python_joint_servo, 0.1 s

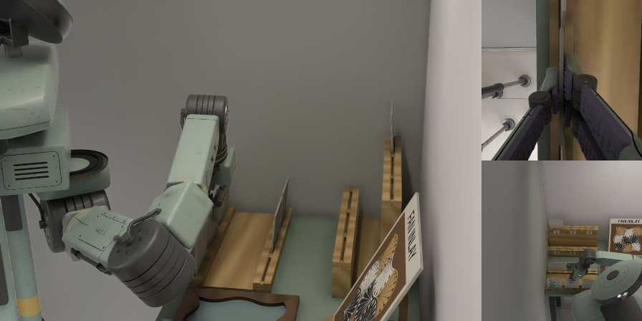R joints 76 98 -54 142 -53 80 5, 486 85 86, 7 40 -91, 93 -35 -8, 2. Torso joints 619. Base. Camera 307 -1325 733, 15 92 -36, 98 -17 -3
arm.servo_j([1.318, 1.714, -0.948, 2.479, -0.931, 1.398, 0.092])
arm.gripper.move(0.002)
torso.move(0.619)
base.move(0.000, 0.000, 0.000)

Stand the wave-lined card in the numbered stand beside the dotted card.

arm.servo_j([1.296, 1.762, -0.861, 2.390, -0.845, 1.456, 0.084])
arm.gripper.move(0.000)
